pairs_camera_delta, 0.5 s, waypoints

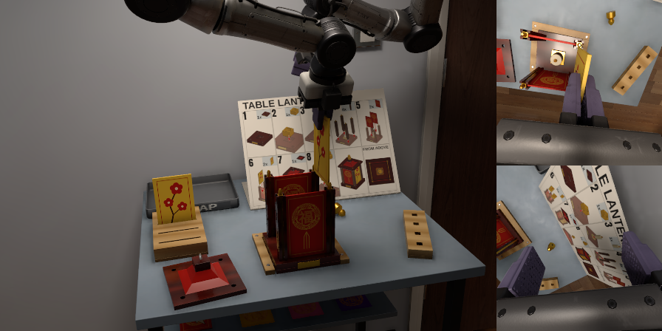R 133 -256 1250, -24 82 51, 12 -50 86, 94. L 150 -94 1012, -2 75 67, 98 -12 16, 3. Base. Camera 593, -6 -93 -36

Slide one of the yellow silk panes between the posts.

R: position x=+0 y=+0 z=+0 | L: position x=+5 y=+83 z=+32 rotation rx=+0.1 ry=-0.1 rz=+0.0 grip=-3 | base forward=+0 left=+0 turn_left=+0.0
